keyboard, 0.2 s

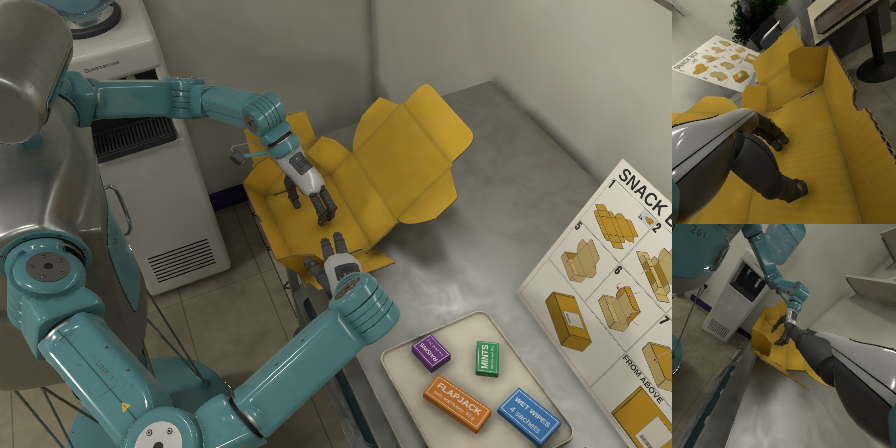R -57 805 584, -3 98 20, -16 -21 97, 31, tips 58 103 75, 26 143 97, 4 153 102. L -132 921 895, 1 100 0, -76 1 65, 58, tips 14 -8 124, 21 -82 125, 4 -80 125. Base. Camera 1788, -6 73 68, 100 8 0

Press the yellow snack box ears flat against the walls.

R> z45 thumb 12 -62 31 index -3 -8 6 middle 0 -13 5 L> x15
